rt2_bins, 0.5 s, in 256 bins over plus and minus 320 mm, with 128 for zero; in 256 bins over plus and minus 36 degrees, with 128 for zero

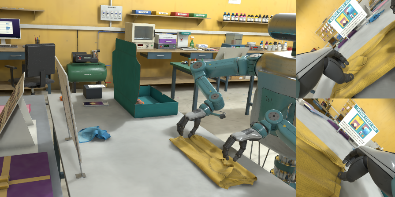R 477 -187 36, 33 0 -94, 94 0 33, 31, tips 15 24 124, 21 70 125, 4 70 125. L 430 102 50, 35 0 -94, -94 0 -35, 32, tips 15 -23 124, 21 -70 125, 4 -70 125. Base. Camera 1131 968 568, -35 -90 -27, -94 35 5

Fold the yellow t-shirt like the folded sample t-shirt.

0 126 128 134 128 145 138 172 128 128 128 128 128 128 128 128 128 129 129 133 128 146 117 170 128 128 128 128 128 128 128 128 128 128 128 128
